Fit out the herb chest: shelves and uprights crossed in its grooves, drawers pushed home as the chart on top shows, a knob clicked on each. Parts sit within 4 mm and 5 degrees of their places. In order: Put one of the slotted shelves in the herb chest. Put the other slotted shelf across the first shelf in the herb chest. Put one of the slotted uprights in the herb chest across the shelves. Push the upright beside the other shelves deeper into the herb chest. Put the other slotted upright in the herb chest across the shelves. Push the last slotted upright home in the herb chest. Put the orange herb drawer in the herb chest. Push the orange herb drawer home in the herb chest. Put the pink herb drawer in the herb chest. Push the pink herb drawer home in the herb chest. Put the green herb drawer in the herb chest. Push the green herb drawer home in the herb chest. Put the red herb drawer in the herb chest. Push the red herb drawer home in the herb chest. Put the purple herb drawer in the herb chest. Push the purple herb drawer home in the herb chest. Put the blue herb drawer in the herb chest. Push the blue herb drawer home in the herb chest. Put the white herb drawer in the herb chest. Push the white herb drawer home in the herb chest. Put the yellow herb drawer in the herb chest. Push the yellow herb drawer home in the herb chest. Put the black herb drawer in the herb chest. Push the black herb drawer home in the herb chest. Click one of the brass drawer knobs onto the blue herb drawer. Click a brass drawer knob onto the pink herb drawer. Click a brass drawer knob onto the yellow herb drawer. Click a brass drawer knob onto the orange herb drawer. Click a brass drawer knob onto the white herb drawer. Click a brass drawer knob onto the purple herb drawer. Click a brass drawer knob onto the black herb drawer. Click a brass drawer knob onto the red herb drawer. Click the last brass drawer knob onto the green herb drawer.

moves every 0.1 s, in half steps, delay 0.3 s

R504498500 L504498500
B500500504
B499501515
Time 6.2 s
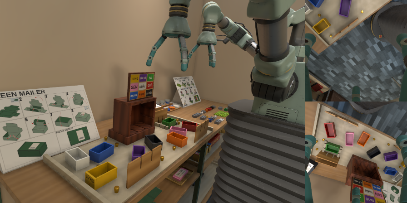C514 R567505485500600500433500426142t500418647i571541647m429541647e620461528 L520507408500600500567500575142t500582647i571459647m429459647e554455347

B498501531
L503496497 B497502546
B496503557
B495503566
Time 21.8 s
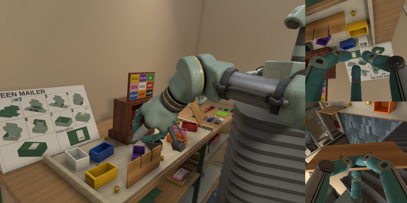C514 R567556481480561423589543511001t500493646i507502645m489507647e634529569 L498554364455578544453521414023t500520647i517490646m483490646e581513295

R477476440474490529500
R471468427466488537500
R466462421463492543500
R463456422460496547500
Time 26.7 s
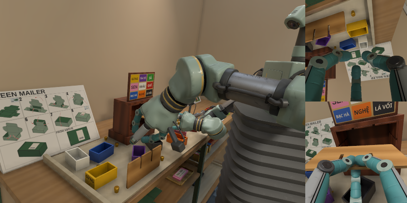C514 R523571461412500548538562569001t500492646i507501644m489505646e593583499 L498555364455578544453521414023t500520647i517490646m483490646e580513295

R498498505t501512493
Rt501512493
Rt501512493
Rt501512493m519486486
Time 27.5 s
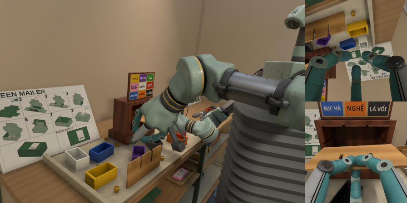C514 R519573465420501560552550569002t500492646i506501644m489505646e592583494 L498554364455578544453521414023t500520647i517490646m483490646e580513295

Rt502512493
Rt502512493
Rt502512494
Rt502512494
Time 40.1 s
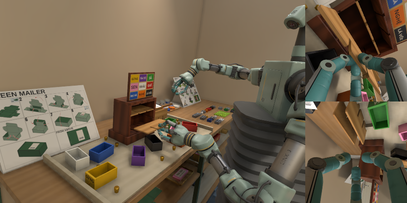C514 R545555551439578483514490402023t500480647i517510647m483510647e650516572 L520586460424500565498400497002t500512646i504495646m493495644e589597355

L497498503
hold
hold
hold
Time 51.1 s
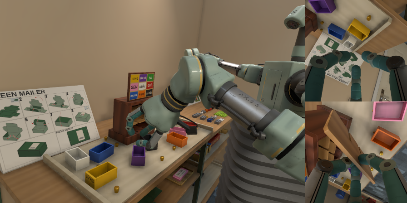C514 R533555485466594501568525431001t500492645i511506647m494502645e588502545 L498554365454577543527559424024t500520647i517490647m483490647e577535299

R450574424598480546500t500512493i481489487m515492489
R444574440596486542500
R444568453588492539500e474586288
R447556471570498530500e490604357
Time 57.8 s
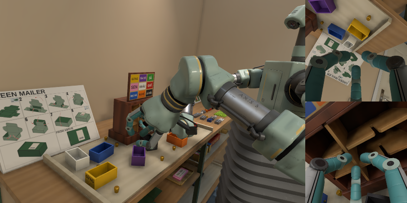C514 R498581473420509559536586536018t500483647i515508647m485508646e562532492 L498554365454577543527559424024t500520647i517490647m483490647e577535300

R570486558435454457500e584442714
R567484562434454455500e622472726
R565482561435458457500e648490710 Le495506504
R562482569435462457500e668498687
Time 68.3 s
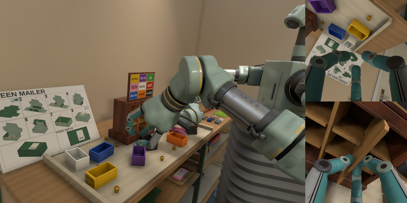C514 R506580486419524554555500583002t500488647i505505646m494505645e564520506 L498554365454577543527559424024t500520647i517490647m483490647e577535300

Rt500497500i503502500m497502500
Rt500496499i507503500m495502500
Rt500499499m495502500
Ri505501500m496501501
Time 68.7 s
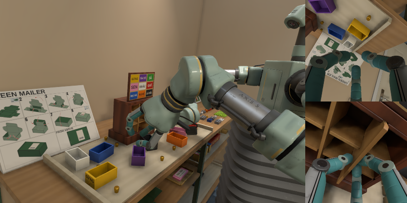C514 R504580486419525553555500584008t500484647i508506646m491506646e564521508 L498554365454577543527559424024t500520647i517490647m483490647e577535300

Rt500501500
R506498499i502500501
R521498488i502500501e503524501
R535498475501500502500m499500500e505544502
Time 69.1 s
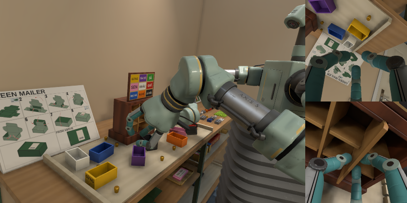C514 R504580487419525553555501584016t500483646i513508646m487508646e564521508 L498554365454577543527559424024t500520647i517490647m483490647e577535300

R536500473505504506500e505554496
R525500473510506513500e501558478
R509500476515508518500e499558463
R497502479516510521500
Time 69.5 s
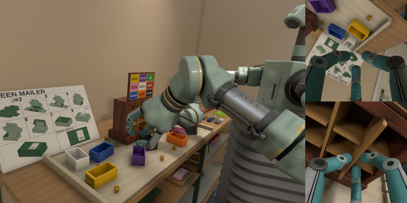C514 R508580484419524553555501584017t500483646i515508647m486508646e565524509 L498554365454577543527559424024t500520647i517490647m483490647e577535300

R486500493513508518500
R477500508
R474496520
R473496523
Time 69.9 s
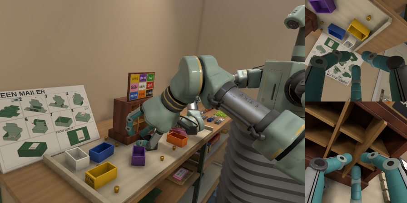C514 R509581480420512559559499581018t500483646i515508647m485508646e565534505 L498554365454577543527559424024t500520647i517490647m483490647e577535300

R483496516
hold
hold
hold
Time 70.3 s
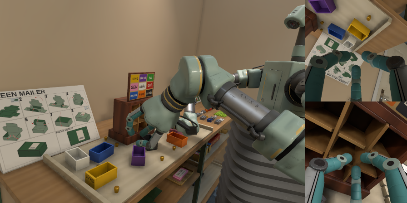C514 R504581483420508560560500580018t500483646i515508647m485508646e565534502 L498554365454577543527559424024t500520647i517490647m483490647e577535300

R502498504i500501500
hold
R514498496498498501500
R536498482497496497500
R551498477485486491500t500497500i503502500m498502500
R557498485468472484500i503501500
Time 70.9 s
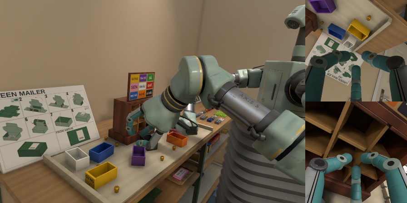C514 R503580483420508560560500580018t500483646i515508646m485508646e564533502 L498554365454577543527559424024t500520647i517490647m483490647e577535300

R555498501449462475500e516414589
R553500511438458464500e541416629
R552502514431460459500m499500500e569442653
R552502514424470449500e597474665
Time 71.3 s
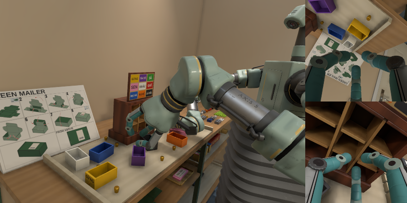C514 R509581480417516553554504584022t500481646i516510646m484509646e565532507 L498554365454577543527559424024t500520647i517490647m483490647e577535300

R554502513422482439500e608486655
R554500513422502425500e589468614
R553500511431522415500
R548496509446544410500
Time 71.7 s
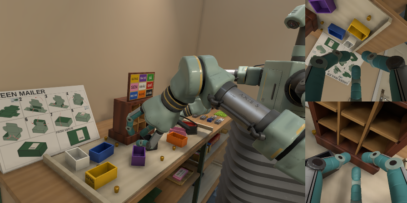C514 R518583481416550521539528588023t500480646i517510646m483510646e575521530 L498554365454577543527559424024t500520647i517490647m483490647e577535300

R544500504463556409500
R537502503480560417500
R532502503490558425500
R526514504497544444500
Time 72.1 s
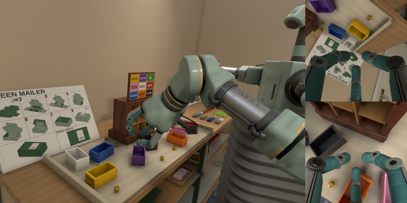C514 R528585483450586499562537569024t500480646i517510646m483510647e586513544 L498554365454577543527559424024t500520647i517490647m483490647e577535300

R519530503499528463500
R512532501501514482500
hold
R503506501
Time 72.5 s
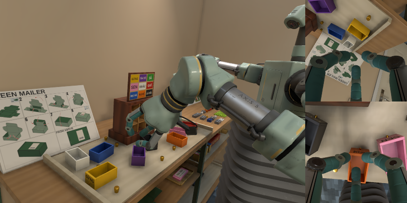C514 R534587484492600500591508540024t500480646i517510646m483510647e580504537 L498555365454577543527559424024t500520647i517490647m483490647e577535300

R503500501500500500500
hold
hold
hold
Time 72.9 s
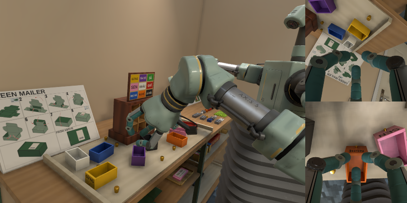C514 R535591484500600500594500535024t500480646i517510646m483510647e578506534 L498554365454577543527559424024t500520647i517490647m483490647e577535300

hold
R503498503
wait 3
R501518502
R501534502
R503546501
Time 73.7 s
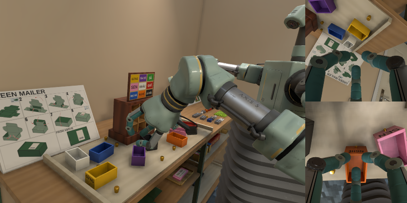C514 R535591484500600500594500535024t500480646i517510646m483510647e578507534 L498554365454577543527559424024t500520647i517490647m483490647e577535300

R503544501t500504500i497498500m504498500
R503538501i496498500
R503532501t500504500m504498500
R503520501t500504500i496498500m504497500
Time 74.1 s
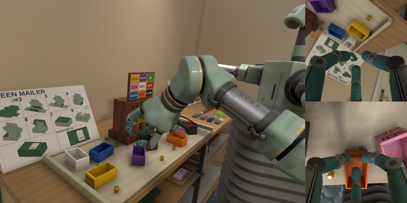C514 R535597484500600500594500535023t500480646i517510646m483510647e577510534 L498554365454577543527559424024t500520647i517490647m483490647e577535300

Rt500504500i496498500m504497500
Rt500504500i496498500m504497500
Rt500499500i496498500m500500499
Rt500499500i495497500m500500499
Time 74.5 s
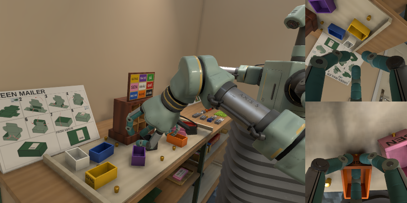C514 R535602484500600500594500535013t500486646i513507646m487507647e577515534 L498554365454577543527559424024t500520647i517490647m483490647e577535300

Ri495497500
Ri494497500
Rt500504498i494497496m506497497
Rt500513493i484492488m517491490
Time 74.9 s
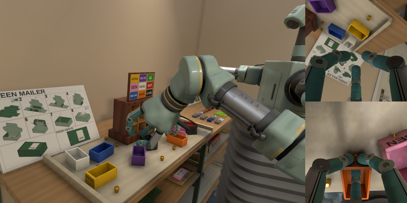C514 R535603484500600500594500535010t500486647i510505647m487507647e577515534 L498554365454577543527559424024t500520647i517490647m483490647e577535300

Rt500520489i475487480m526486482
R503484501t500520488i474487478m528485479
R503460501t500518489
R500438500500512500500i475488479
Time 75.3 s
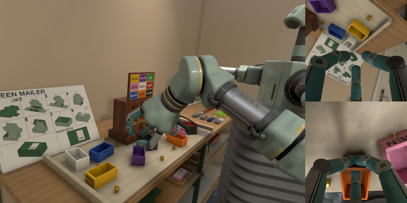C514 R535603484500600500594500535003t500490644i506501645m488506646e577515534 L498554365454577543527559424024t500520647i517490647m483490647e577535300

R498430495500534500500
R494434487500562500500
R490440478500590500500e484438465
R486446473500610500500e483432457
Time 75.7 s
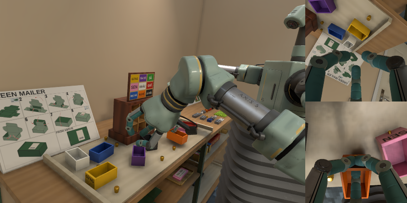C514 R535596484500600500595500531002t500492644i505501645m489506646e577511534 L498554365454577543527559424024t500520647i517490647m483490647e577535300

R484452470501620502500e482432451
R482458471501624502500e483438448
R484466470499624503500e484444446
R485474472499626503500e486450445
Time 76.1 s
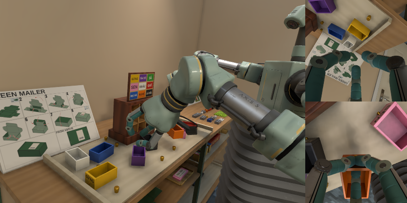C514 R533586480500600501598500479002t500492644i505501645m489506646e576501530 L498554365454577543527559424024t500520647i517490647m483490647e577535300

R485482472499626503500e486472454
R483488472499626503500e484490459
R484496470499624503500e482506464
R485504472499624503500e481514467
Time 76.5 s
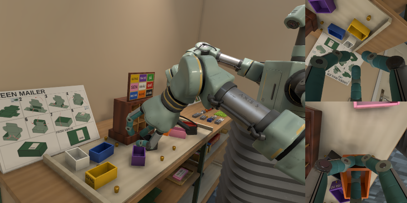C514 R530581475499600501558501419002t500492644i505501645m489506646e573490521 L498554365454577543527559424024t500520647i517490647m483490647e577535300

R485512472497624503500e480518465
R484520470497626503500e480522465
R484526470498626505500e478532466
R486530473497618503500e481534472
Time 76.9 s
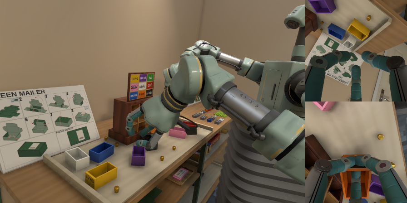C514 R526581470499600502488502401002t500492644i505501645m489506646e571488515 L498554365454577543527559424024t500520647i517490647m483490647e577535300

R487532477497604503500e481536473
R485526487497580503500e484528474
R478520501499554503500e487528482
R476510511499530503500e493518490
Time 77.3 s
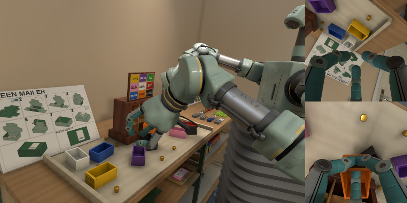C514 R523586464498600502426500433002t500492644i505501645m489506646e568492509 L498554365454577543527559424024t500520647i517490647m483490647e577535300

R485504511e496514495
Re496510495
hold
hold
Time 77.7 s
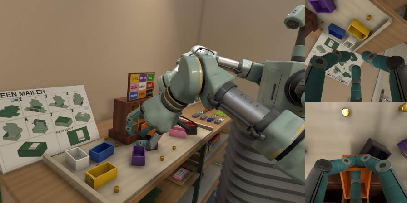C514 R519590464497600502409498460002t500492644i505501645m489506646e566496506 L498554365454577543527559424024t500520647i517490647m483490647e577535300

hold
R500498504501502502500
R496498506
R493500508501504502500
R493498508
R493498510
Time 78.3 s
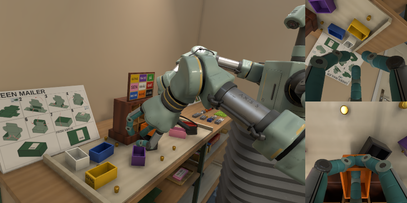C514 R519590465497600502408498460002t500492644i505501645m489506646e566496506 L498554365454577543527559424024t500520647i517490647m483490647e577535300

R493498510
R493498510
R491496509
R491496509
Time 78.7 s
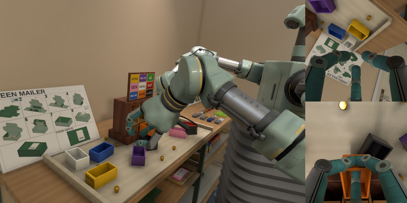C514 R517590466497600502408498462002t500492644i505501645m489506646e565497506 L498554365454577543527559424024t500520647i517490647m483490647e577535300

R493496510
hold
R500498504
hold
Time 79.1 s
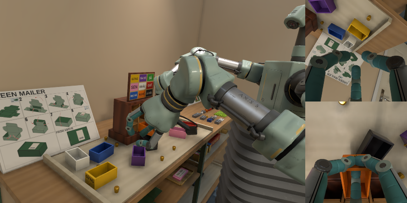C514 R515590467496600502408498462002t500492644i505501645m489506646e565498507 L498554365454577543527559424024t500520647i517490647m483490647e577535300

hold
hold
R493498508503500507500e498510501
R481498515508498514500e496518502
R476498520518498525500e499504498
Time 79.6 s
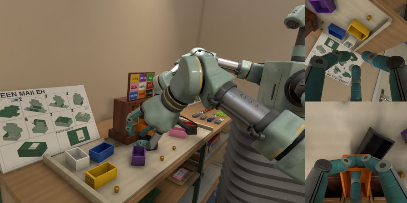C514 R514590468496600502408498462002t500492644i505501645m489506646e565499507 L498554365454577543527559424024t500520647i517490647m483490647e577535300

R479500521524500533500e499496492
R480500518529500540500e498500490
R481500517531500543500e496510491
R482498515530500541500e494514487
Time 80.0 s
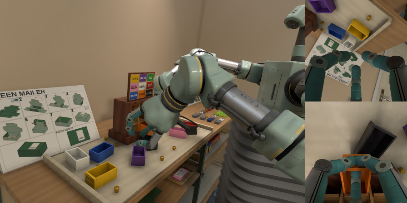C514 R511591470490599507408493461002t500492644i505500645m488506646e565500508 L498554365454577543527559424024t500520647i517490647m483490647e577535300

R484498514525500535500i475489480e493516485
R490496511517500523500t500511493i482493487m522488485e494514487
Rt500499499i497502497m509496494e497510493
Rt500491502i509509501m499502498
